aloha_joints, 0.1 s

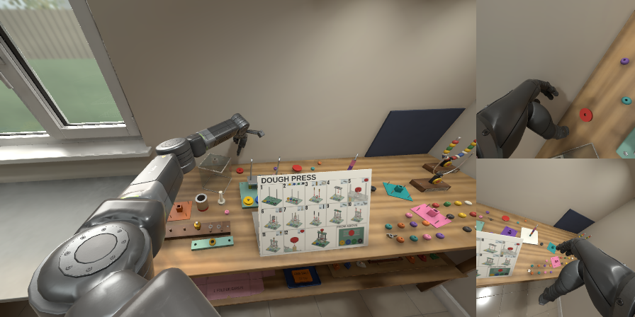R joints 114 31 -77 66 -95 86 -158, 587 -175 497, 0 0 -100, 96 26 0, 96, tips 15 -12 123, 21 106 124, 4 106 125, -13 107 122, -28 104 102. L joints 76 47 -70 51 50 -62 31, 632 521 162, -8 15 -99, -90 -43 1, 69, tips 15 -4 124, 24 -89 126, 6 -89 126, -10 -40 66, -22 -39 59. Torso joints 355. Base. Head 40 36. Camera 64 58 642, 61 52 -60, 64 -77 0
[1.318, 0.827, -1.230, 0.897, 0.876, -1.089, 0.539, 0.72, 0.015, -0.004, 0.124, 0.024, -0.089, 0.126, 0.006, -0.089, 0.126, -0.010, -0.040, 0.066, -0.022, -0.039, 0.059, 1.985, 0.533, -1.339, 1.154, -1.664, 1.509, -2.764, 1.00, 0.015, -0.012, 0.123, 0.021, 0.106, 0.124, 0.004, 0.106, 0.125, -0.013, 0.107, 0.122, -0.028, 0.104, 0.102, 0.355, 0.000, 0.000, 0.000, 0.697, 0.630]

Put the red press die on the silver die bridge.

[1.243, 0.794, -1.265, 0.826, 0.876, -0.965, 0.567, 0.72, 0.015, -0.004, 0.124, 0.024, -0.089, 0.125, 0.006, -0.089, 0.126, -0.010, -0.041, 0.066, -0.021, -0.039, 0.059, 1.987, 0.532, -1.339, 1.153, -1.663, 1.511, -2.765, 1.00, 0.015, -0.012, 0.123, 0.021, 0.106, 0.124, 0.004, 0.106, 0.125, -0.013, 0.107, 0.122, -0.028, 0.104, 0.102, 0.354, 0.000, 0.000, 0.000, 0.696, 0.629]
